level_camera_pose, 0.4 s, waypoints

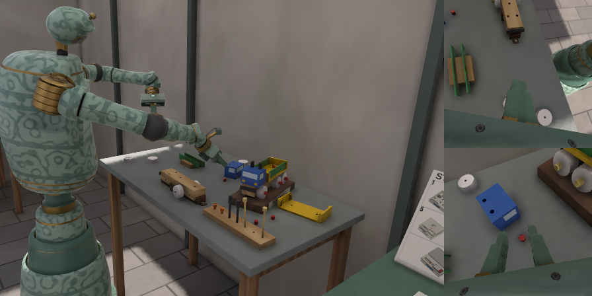R 23 566 1541, 59 71 39, 55 0 -84, 30. L -305 433 1759, 17 77 -62, -97 1 -25, 0. Base. Camera 658, 1 31 95, 100 -4 0
R506641635559571539555500416030 L424608690517577438403501475000 B500500500

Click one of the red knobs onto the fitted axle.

B518510496
